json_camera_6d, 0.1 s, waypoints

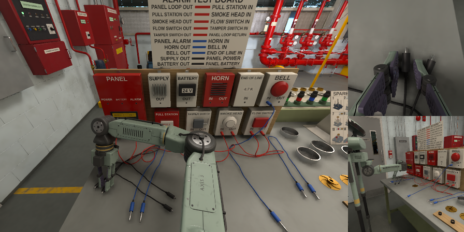R -281 275 583, -7 98 17, -98 -10 16, 23. Base. Camera 567, 0 -85 -53
{"arm": {"position": [-0.281, 0.275, 0.583], "rotation": [-0.169, 0.158, -0.973, -0.983, -0.096, 0.155], "gripper": 0.023}, "base": [0.000, 0.000, 0.000]}

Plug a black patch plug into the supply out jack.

{"arm": {"position": [-0.280, 0.278, 0.585], "rotation": [-0.162, 0.150, -0.975, -0.985, -0.092, 0.149], "gripper": 0.000}, "base": [0.000, 0.000, 0.000]}
